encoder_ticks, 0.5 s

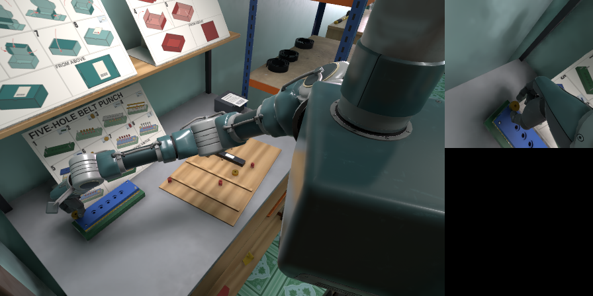R joints 48 17 -59 67 21 -60 49, 676 -46 76, 0 0 -100, 100 -2 0, 15, tips 15 25 123, 16 68 125, 6 43 73, -10 40 65, -21 39 59. Torso joints 814. Base. Camera 141 264 736, 20 -73 -66, -96 -29 3
2598,2246,1375,2809,2288,1368,2603,15,15,25,123,16,68,125,6,43,73,-10,40,65,-21,39,59,814,0,0,2048

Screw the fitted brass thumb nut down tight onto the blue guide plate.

2593,2241,1374,2797,2282,1380,2604,18,15,25,124,15,69,125,6,44,74,-10,40,66,-21,39,59,814,0,0,2048
